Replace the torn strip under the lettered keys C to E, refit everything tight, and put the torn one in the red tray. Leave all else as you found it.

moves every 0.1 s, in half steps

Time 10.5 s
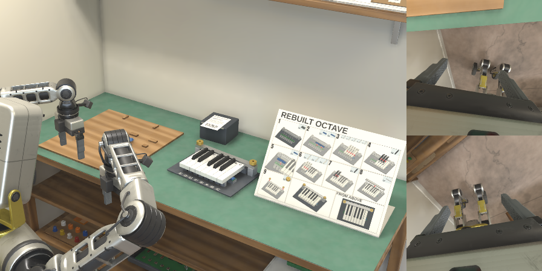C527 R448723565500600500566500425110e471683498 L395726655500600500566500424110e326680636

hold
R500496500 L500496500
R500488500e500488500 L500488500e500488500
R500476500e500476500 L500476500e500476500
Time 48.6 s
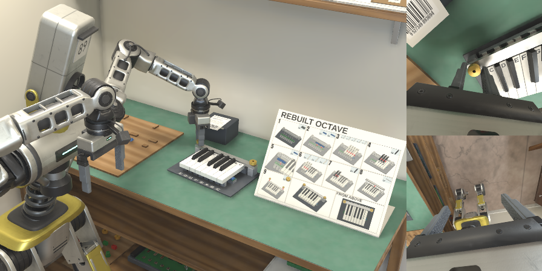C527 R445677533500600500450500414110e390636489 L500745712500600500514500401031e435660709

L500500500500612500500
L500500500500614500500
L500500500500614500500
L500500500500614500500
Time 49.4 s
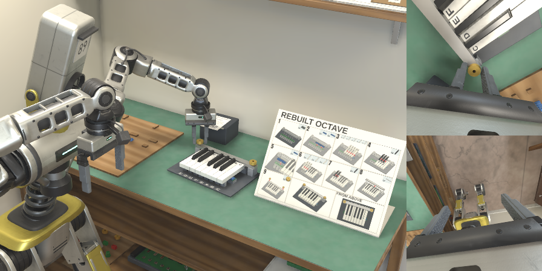C527 R445677533500600500450500414110e390636489 L500745712500600500400500502031e432666712

L500502500500614500500
L500500500500614500500
L500500500500614500500
L500500500500612500500
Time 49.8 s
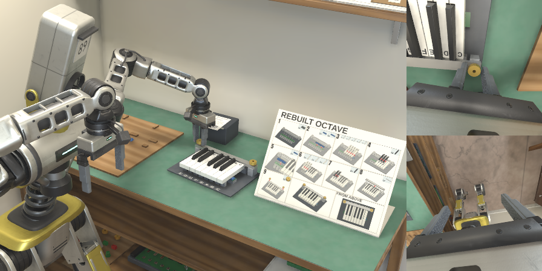C527 R445677533500600500450500414110e390636489 L500746712500600500437500577031e432668712

L500500500500606500500
L500500500500566500500
L500500500500522500500
hold
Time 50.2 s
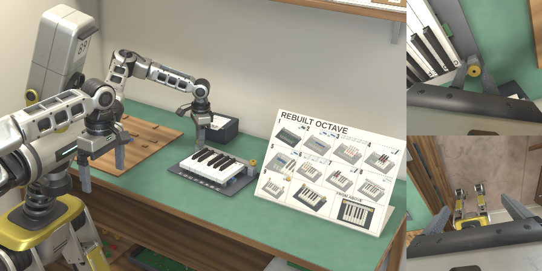C527 R445677533500600500450500414110e390636489 L500746712500600500472500596031e432669712

hold
L500500500500452500469
L500500500500404500500e500500500
L500500500500388500500
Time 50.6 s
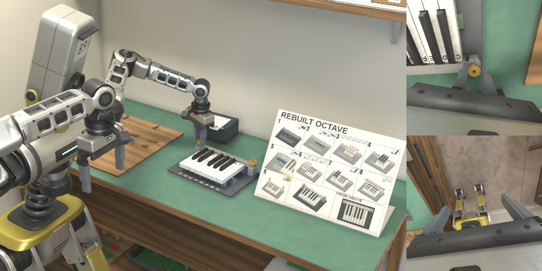C527 R445677533500600500450500414110e390636489 L500746712500600500432500573025e432669712

L500500500500386500500
L500500500500386500500
L500500500500386500500
L500500500500386500500
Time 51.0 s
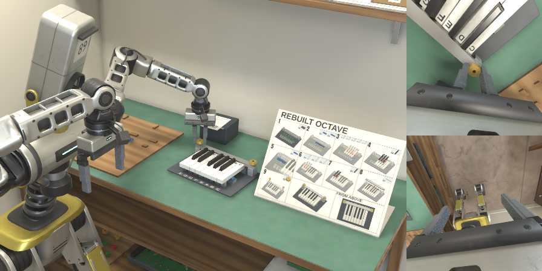C527 R445677533500600500450500414110e390636489 L500745712500600500400500496025e432666712

L500500500500386500500
L500500500500386500500
L500500500500386502500
L500500500500386502500e504494498
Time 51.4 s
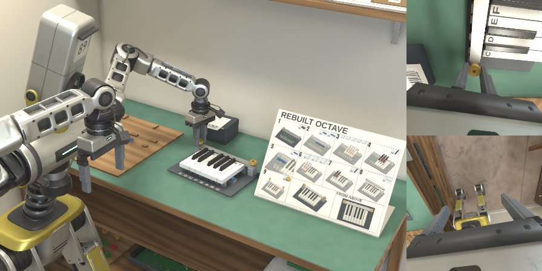C527 R445677533500600500450500414110e390636489 L500745712500600500430500428025e434663711

L500500500500386500500
L500500500500386500500
L500500500500386500500
L500500500500386500500
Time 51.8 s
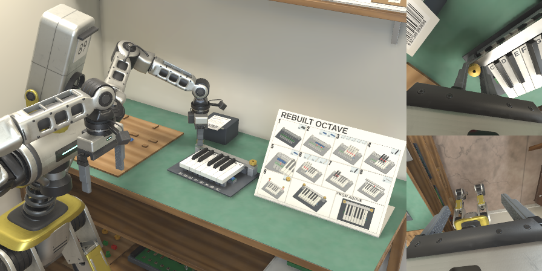C527 R445677533500600500450500414110e390636489 L500745712500600500520500402025e435661710

L500500500500386502500
L500500500500386502500
L500500500500386500500
L500500500502386500500
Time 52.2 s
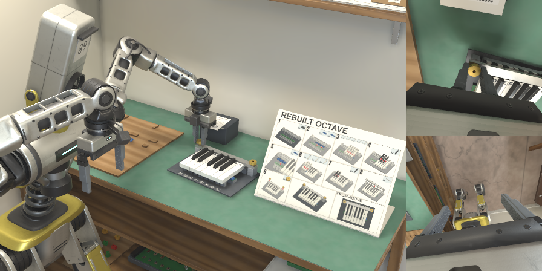C527 R445677533500600500450500414110e390636489 L500745712500600500588500452025e437657708

L500500500502386500500
L500500500500386500500
L500500500500386500500
L500500500500386500500
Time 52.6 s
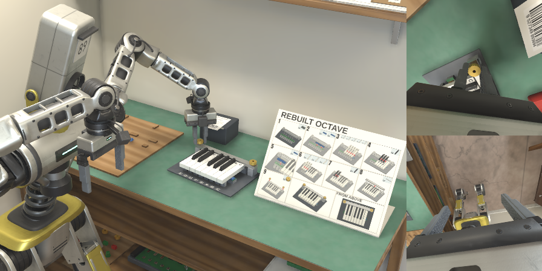C527 R445677533500600500450500414110e390636489 L500745712500600500594500535025e439652706

L500500500500388500500
L500500500500388502500
L500498500500394500500e513484489
L500494500500434500500
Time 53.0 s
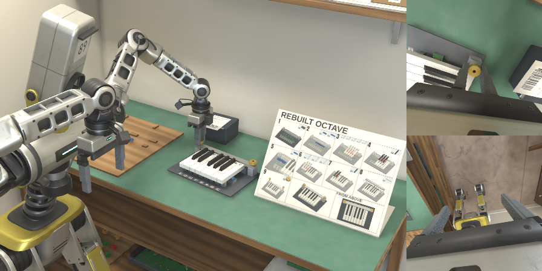C527 R446677533500600500450500414110e390636489 L500745712500600500541500591025e442648703

L500492500500476500500
L500494500
hold
hold
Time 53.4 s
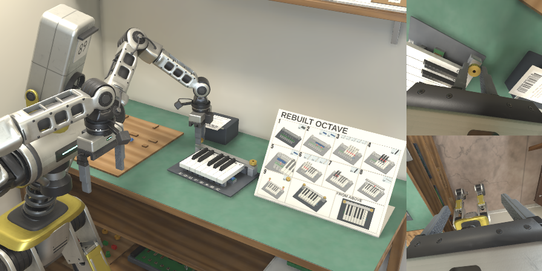C527 R445677533500600500450500414110e390636489 L500744712500600500536500593024e442647703

L498490498500502500500
L492482492500506500500
L477478475500518500500
L460480458500528500500
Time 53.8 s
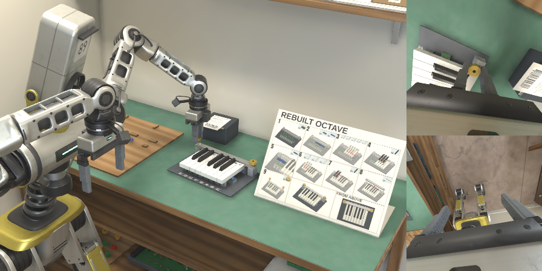C527 R446677533500600500450500414110e390636489 L497740708500600500545500589024e439645702

L454502450500530500500
L458528454500528500500
L475550473500518500500
L490560490
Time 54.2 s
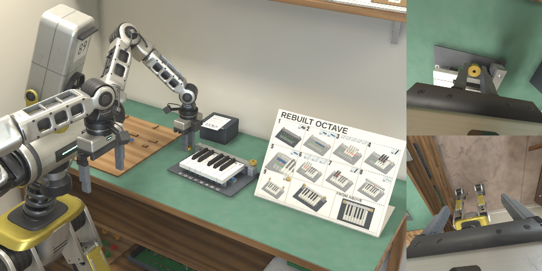C527 R445677533500600500450500414110e390636489 L490746700500600500559499581024e436642701

L496556496498502502500
L498544500
L500526502
L502512500
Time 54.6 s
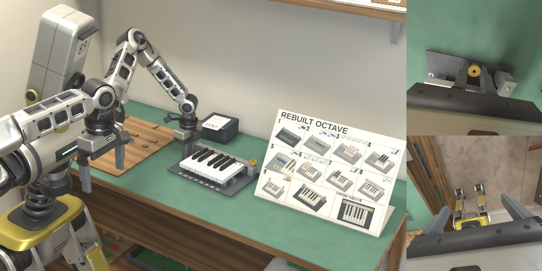C527 R445677533500600500450500414110e390636489 L489756700499600499560501580024e442647703

L500504500
hold
hold
L500500500500500500510
hold
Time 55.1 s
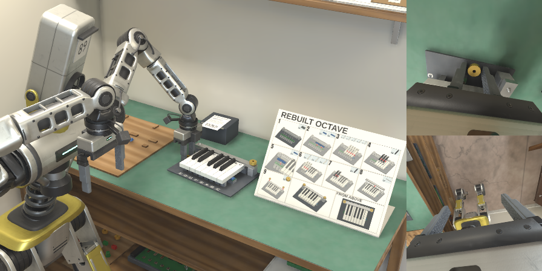C527 R445677533500600500450500414110e390636489 L489756700499600500560501580033e442647703

hold
hold
L500494500
L500484500
L500466500
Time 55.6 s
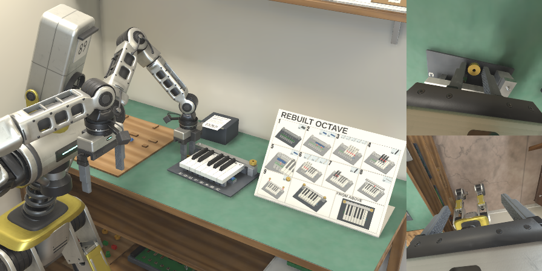C527 R445677533500600500450500414110e390636489 L489755700499600500560501580034e441646702

L500446500500502500500
L508442496500512500500
L518450491500530500500
L533466488500552500500
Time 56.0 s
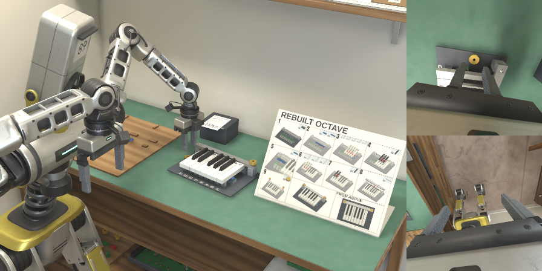C527 R445677533500600500450500414110e390636489 L491743699500600500568500573035e436643701

L545482484500572500500
L551492480500586500500
L553494478500590500500
L555496479500592500500
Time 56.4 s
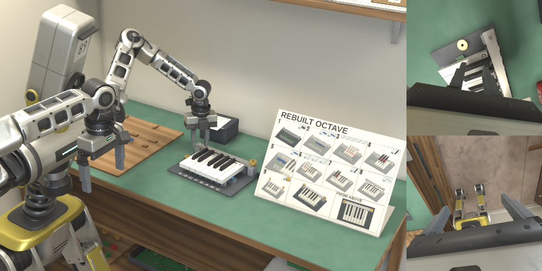C527 R445677533500600500450500414110e390636489 L502740695500600500598500520035e440649704

L555496479500592500500
L555496479500590500500
L555494479498590500500
L553494478498592500500
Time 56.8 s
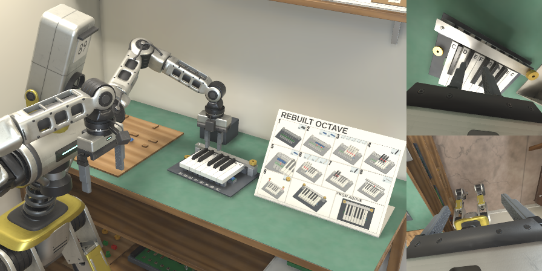C527 R445677533500600500450500414110e390636489 L514739690499600500588500453035e449658706

L553496478500592500500
L553496478500592498500
L555496479500592498500
L555494479500590500500
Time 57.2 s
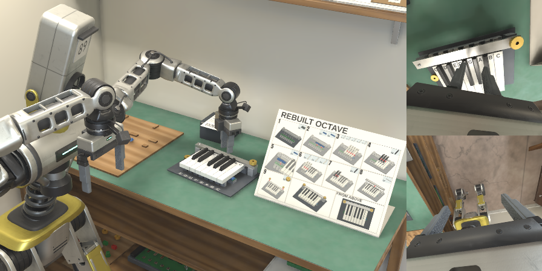C527 R445677533500600500450500414110e390636489 L526738685500600500537500407035e458668706

L553496478500590500500
L553496480500592500500
L555496479500592498500
L553496478500590498500
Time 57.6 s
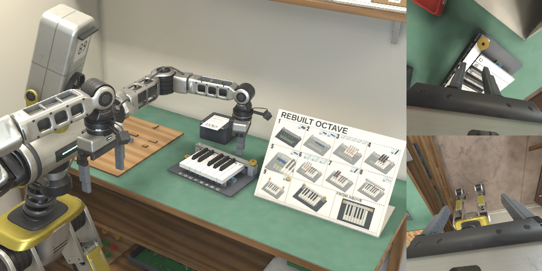C527 R445677533500600500450500414110e390636489 L536737681499600500477499403035e469682702

L551496480500586500500
L543496484500572500500
L531496487500550498500
L516498493502528498500
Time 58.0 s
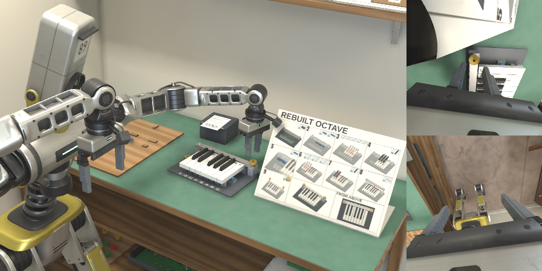C527 R446677533500600500450500414110e390636489 L547736677499600499425499434034e478693694

L506500498502512500500
hold
hold
L498514500498498496500
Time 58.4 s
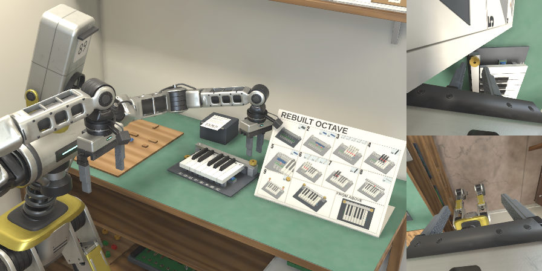C527 R445677533500600500450500414110e390636489 L548736677499600500421499438034e479694693

L498530498496498494500
L500540498494500494500
L500542500
L500532500498500498500
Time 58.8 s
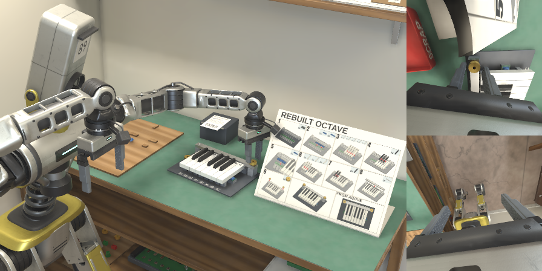C527 R445677533500600500450500414110e390636489 L548744677503600497422501438034e476693696

L500518500
hold
hold
hold
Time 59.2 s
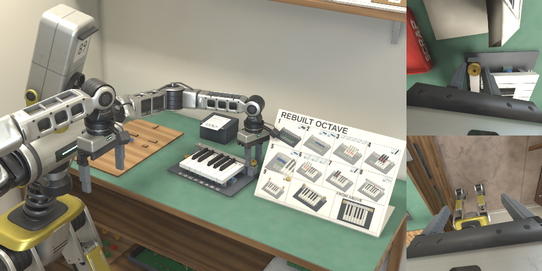C527 R445677533500600500450500414110e390636489 L548746677504600497422501438034e476693696

L500500500498452502465
L500500500496406504500e502494500
L500500500496390504500
L500500500496388504500
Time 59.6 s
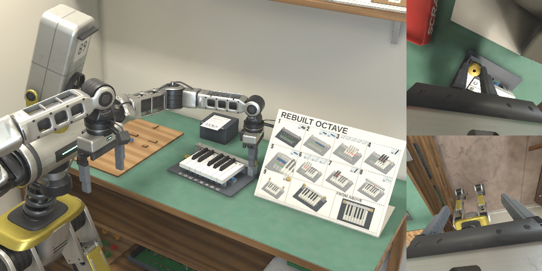C527 R445677533500600500450500414110e390636489 L548746676504600497477498403024e476692696

L500500500496388504500
L500500500494388504500
L502500500494388504500
L502500500494388502500
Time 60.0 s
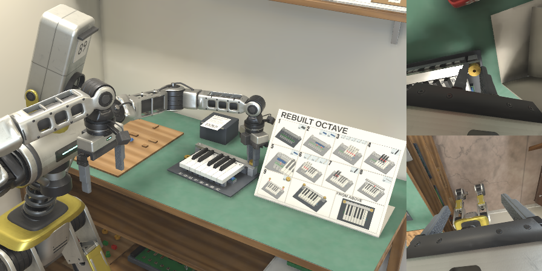C527 R445677533500600500450500414110e390636489 L548746676503600498549497413024e476693696

L502500500494388502500
L500500500494388502500
L500500502496388502500
L500500502498396502500
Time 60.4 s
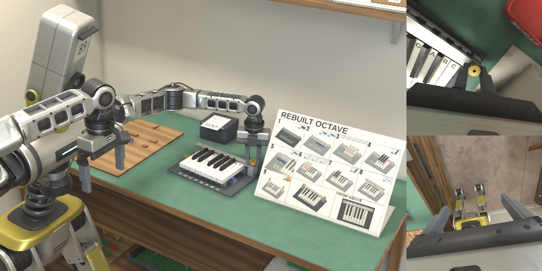C527 R445677533500600500450500414110e390636489 L548746676503600497599496489024e476693696

L500500500498436502500
L500500500498478500500
hold
hold
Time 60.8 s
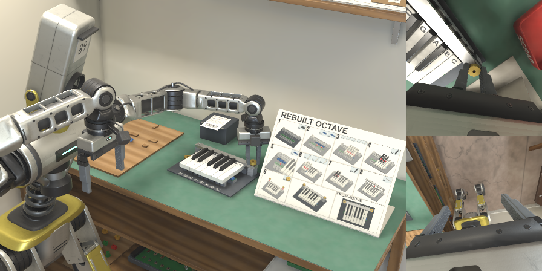C527 R445677533500600500450500414110e390636489 L548746677503600497600497508023e476693696

L500500500502550498510
L500500500504598496508
L500500500504616494500
L500500500504618496500
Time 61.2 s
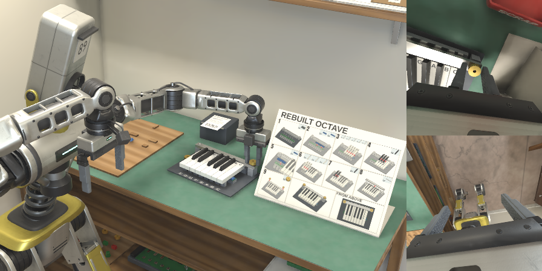C527 R445677533500600500450500414110e390636489 L548746677504600497581495442031e476693696

L500500500504618496500
L502500498504616496500
L500500500504616496500
L500500500504618496500
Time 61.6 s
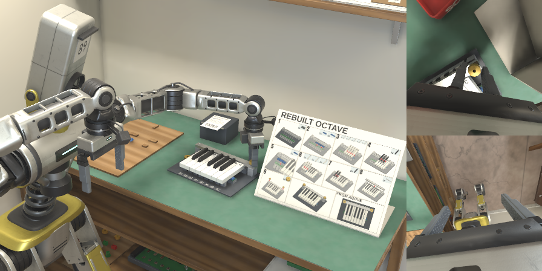C527 R445677533500600500450500414110e390636489 L548746677504600497506496400031e476693696

L500500500504618496500e498492502
L500500500504618496500
L500500500504618496500
L500500500504616496500
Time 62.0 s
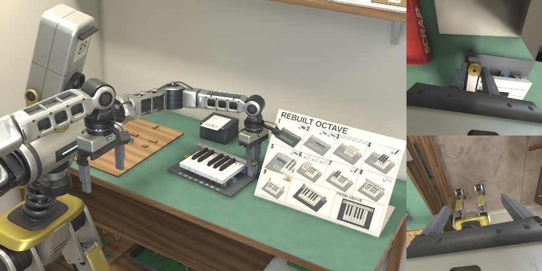C527 R445677533500600500450500414110e390636489 L548746676504600496426500433031e476692696

L500500500504616496500
L500500500506618496500
L500502500506618496500
L500500500504618496500
